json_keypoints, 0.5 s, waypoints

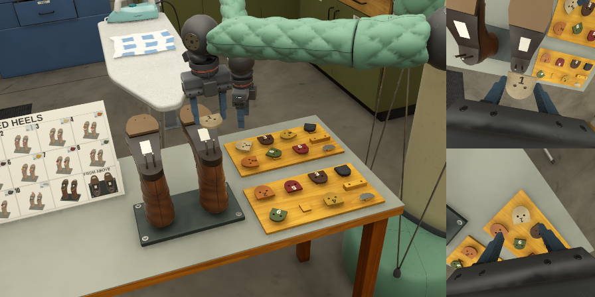R 603 -345 135, 0 0 -100, -76 -65 0, 72. L 867 -140 337, -1 1 -100, -94 35 1, 57. Base. Camera 1377 654 886, -46 -68 -57, -80 60 -7
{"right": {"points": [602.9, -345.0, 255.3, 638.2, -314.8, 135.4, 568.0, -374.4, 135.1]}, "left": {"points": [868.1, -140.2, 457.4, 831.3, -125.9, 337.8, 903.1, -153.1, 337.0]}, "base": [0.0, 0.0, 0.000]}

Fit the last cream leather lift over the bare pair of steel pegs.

{"right": {"points": [602.1, -344.6, 200.6, 639.3, -317.7, 80.6, 564.1, -370.7, 80.7]}, "left": {"points": [872.4, -141.0, 456.7, 841.0, -129.1, 336.9, 903.3, -151.5, 336.6]}, "base": [0.0, -0.1, -0.001]}
